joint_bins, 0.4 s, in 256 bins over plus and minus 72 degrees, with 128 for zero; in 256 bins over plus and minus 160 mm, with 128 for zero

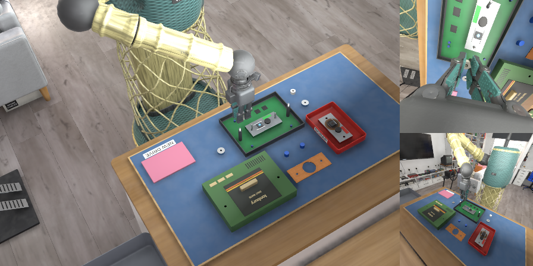R joints 121 27 49 103 -65 -62 -28, 736 -78 126, -1 0 -100, 100 -4 -1, 13. Torso joints 678. Camera 1656 -651 1429, -56 25 -79, 51 85 -9

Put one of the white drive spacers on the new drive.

123 123 129 123 127 130 130 17 127
